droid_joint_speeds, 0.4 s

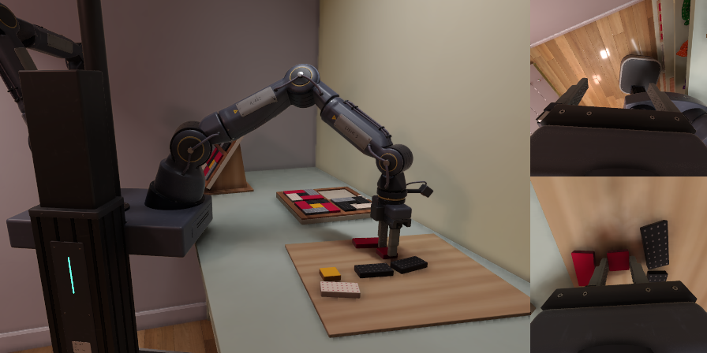R joints 75 44 -44 72 41 58 -51, -17 -721 33, 0 0 -100, -95 -32 0, 38. L joints 1 -4 3 106 -20 80 6, 340 286 314, 0 0 -100, 0 -100 0, 110. Torso joints 523. Base. Camera -914 -536 436, 96 13 -25, 13 -99 -1

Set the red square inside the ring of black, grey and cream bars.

[-0.32, -0.26, -0.12, 0.11, -0.20, 0.11, 0.24, 0.71, 0.00, 0.00, 0.00, 0.00, 0.00, 0.00, 0.00, 0.00, 0.000, 0.000, 0.000, 0.000]
